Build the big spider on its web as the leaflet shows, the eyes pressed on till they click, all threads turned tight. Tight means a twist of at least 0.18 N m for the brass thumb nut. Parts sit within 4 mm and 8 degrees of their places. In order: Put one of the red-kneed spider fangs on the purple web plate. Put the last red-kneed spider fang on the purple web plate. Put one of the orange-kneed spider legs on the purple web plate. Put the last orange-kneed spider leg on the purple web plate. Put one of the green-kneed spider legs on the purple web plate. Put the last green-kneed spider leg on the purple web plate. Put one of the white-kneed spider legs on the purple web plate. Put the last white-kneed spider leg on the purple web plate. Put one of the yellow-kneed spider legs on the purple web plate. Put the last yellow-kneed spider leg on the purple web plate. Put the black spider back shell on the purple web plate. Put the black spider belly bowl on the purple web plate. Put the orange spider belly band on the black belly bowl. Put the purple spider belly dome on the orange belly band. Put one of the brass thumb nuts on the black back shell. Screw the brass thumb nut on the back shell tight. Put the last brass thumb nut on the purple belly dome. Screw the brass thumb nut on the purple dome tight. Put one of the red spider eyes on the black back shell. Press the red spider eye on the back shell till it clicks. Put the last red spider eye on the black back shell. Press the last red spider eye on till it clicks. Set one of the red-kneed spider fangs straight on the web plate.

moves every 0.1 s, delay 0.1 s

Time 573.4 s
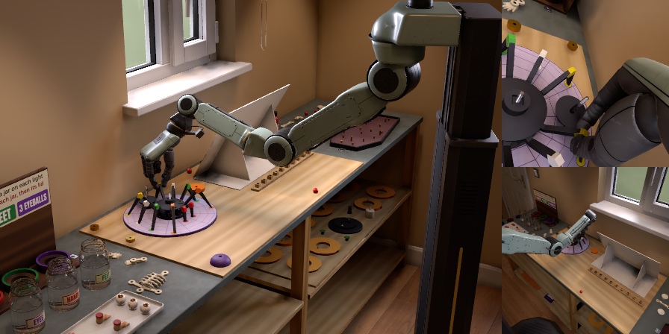C522 R425724772500600500410500456000t520542649i522568651m508553580r487549572e521684747

R500498500t500496500i499505500
R500496500t500493500i499508500m500500503r500500503
R500492500t500495500r500500505
R500486500i499504500r500500506
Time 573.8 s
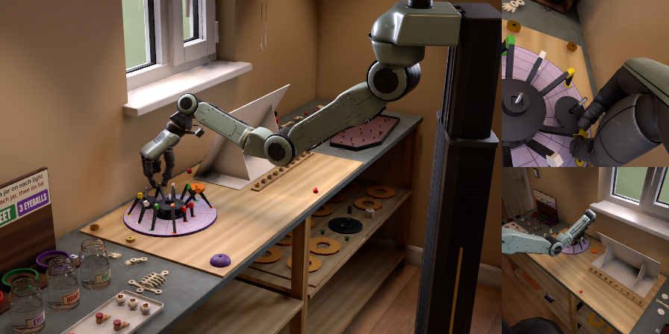C522 R425722772500600500410500456008t519537649i521575650m508553583r487549575e521684747

R502482500499502499500m500500503
R506481502495507497500
R511484503490513496500m500500503r500500501
R516490505486518496500m500500503
